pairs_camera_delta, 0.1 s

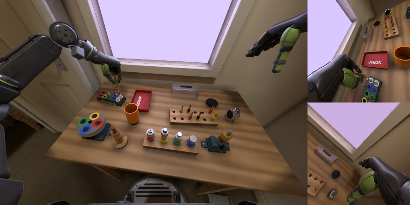R 360 -140 340, 0 70 71, 0 -71 70, 96, tips 15 -12 123, 21 106 124, 4 106 125, -13 107 122, -28 104 102. L -176 -103 484, 2 70 71, -85 39 -35, 2, tips 15 -33 124, 16 -57 126, 6 -44 68, -10 -41 60, -22 -40 55. Camera 410, 0 -70 -72

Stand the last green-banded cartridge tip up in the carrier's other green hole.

R: position x=+0 y=+0 z=+0 rotation rx=+0.1 ry=+0.0 rz=-0.1 | L: position x=-42 y=-2 z=+19 rotation rx=+0.4 ry=+0.6 rz=+0.9 grip=-2 thumb thumb_x=+1 thumb_y=-4 thumb_z=-1 index index_x=+0 index_y=+3 index_z=-1 middle middle_x=+0 middle_y=+0 middle_z=+1 ring ring_x=+0 ring_y=+1 ring_z=+0 little little_x=+0 little_y=+0 little_z=+0
